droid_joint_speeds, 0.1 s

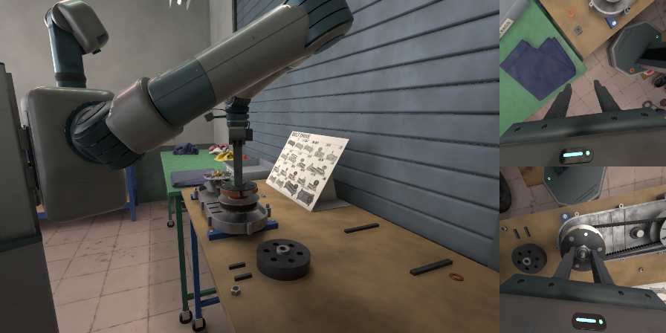R joints 130 42 -121 135 -70 69 123, 430 -190 979, 0 0 -100, 67 74 0, 38. L joints 98 64 -68 116 106 -114 3, 486 380 1065, 0 0 -100, -80 -60 0, 56. Torso joints 627. Base. Camera -73 -775 1188, 67 71 -21, 73 -69 -1

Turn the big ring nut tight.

[0.19, -0.09, -0.23, 0.01, 0.05, -0.19, 1.61, 1.00, 0.01, 0.00, 0.00, 0.00, 0.01, -0.01, 0.00, 0.56, -0.003, 0.000, 0.000, 0.00]
